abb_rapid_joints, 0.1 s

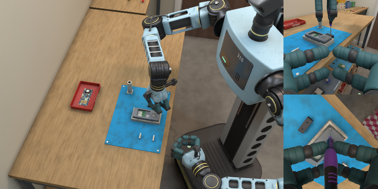R joints 71 23 -74 106 -106 101 155, 413 -25 77, 2 2 -100, -24 97 1, 3, tips 18 -10 107, 19 9 107, -19 5 109, -19 -4 109. L joints -8 63 -18 112 145 -55 -10, 375 142 76, 11 -99 -12, -99 -11 0, 3, tips 19 10 109, 19 -10 109, -19 -10 109, -19 10 109. Torso joints 653. Base. Camera 707 680 1135, -19 -59 -79, -95 31 0
T_ROB_R: MoveAbsJ [70.6,22.8,-73.6,105.6,-106.2,101.4,154.7], vmax, fine, tool0;
T_ROB_R: g_MoveTo 2.9;
T_ROB_R: Set_thumb [18.2,-9.8,107.1];
T_ROB_R: Set_index [18.6,9.3,107.5];
T_ROB_R: Set_middle [-18.6,4.9,108.7];
T_ROB_R: Set_ring [-18.6,-4.4,108.9];
T_ROB_L: MoveAbsJ [-8.2,62.9,-18.0,111.7,144.7,-54.8,-10.5], vmax, fine, tool0;
T_ROB_L: g_MoveTo 3.4;
T_ROB_L: Set_thumb [18.6,10.0,109.4];
T_ROB_L: Set_index [18.6,-9.6,108.7];
T_ROB_L: Set_middle [-18.6,-9.7,108.9];
T_ROB_L: Set_ring [-18.6,10.2,108.8];
Set_torso [653.0];
Set_base [0.0,0.0,0.0];

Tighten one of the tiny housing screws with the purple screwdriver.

T_ROB_R: MoveAbsJ [71.5,22.3,-73.7,105.6,-105.7,101.8,151.0], vmax, fine, tool0;
T_ROB_R: g_MoveTo 0.0;
T_ROB_R: Set_thumb [17.7,0.2,99.6];
T_ROB_R: Set_index [27.6,-5.7,93.5];
T_ROB_R: Set_middle [-18.6,-13.1,92.2];
T_ROB_R: Set_ring [-18.6,13.6,91.6];
T_ROB_L: MoveAbsJ [-8.2,62.9,-17.9,111.7,144.8,-54.8,-10.5], vmax, fine, tool0;
T_ROB_L: g_MoveTo 3.3;
T_ROB_L: Set_thumb [18.6,9.7,108.9];
T_ROB_L: Set_index [18.6,-9.8,108.9];
T_ROB_L: Set_middle [-18.6,-9.8,108.5];
T_ROB_L: Set_ring [-18.6,9.6,108.6];
